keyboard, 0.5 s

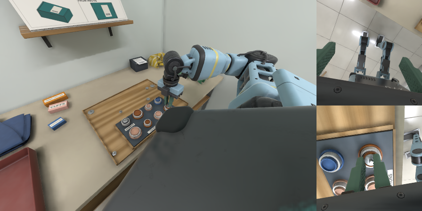R 52 377 390, -1 100 0, 76 0 -65, 15. L -240 117 -82, 0 100 0, 51 0 86, 110. Base. Head -60 45. Camera 437, 0 71 70, 100 0 0

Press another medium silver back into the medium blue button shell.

R> a46 r21 w72
